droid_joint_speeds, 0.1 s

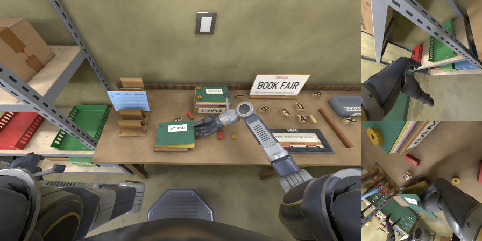R joints 58 38 -78 85 90 -78 88, 437 -54 88, -19 98 0, 20 5 -98, 0, tips 14 39 124, 17 53 124, 5 52 125, -12 47 119, -28 50 109. L joints -14 13 97 122 14 -80 -60, 227 543 85, -7 34 -94, -85 -51 -13, 96, tips 15 12 123, 21 -106 124, 4 -106 125, -13 -107 122, -28 -104 102. Torso joints 598. Base. Head 0 56. Camera 104 0 628, 56 0 -83, 0 -100 0

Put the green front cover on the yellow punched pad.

[-0.05, 0.02, 0.03, -0.07, 0.02, 0.00, -0.03, 1.00, 0.000, 0.000, 0.000, 0.000, 0.000, 0.000, 0.000, 0.000, 0.000, 0.000, 0.000, 0.000, 0.000, 0.000, 0.000, 0.00, 0.00, 0.00, 0.00, 0.00, 0.00, 0.00, 0.00, 0.000, 0.000, 0.000, 0.000, 0.000, 0.000, 0.000, 0.000, 0.000, 0.000, 0.000, 0.000, 0.000, 0.000, 0.000, 0.000, 0.000, 0.000, 0.00, 0.00, 0.00]
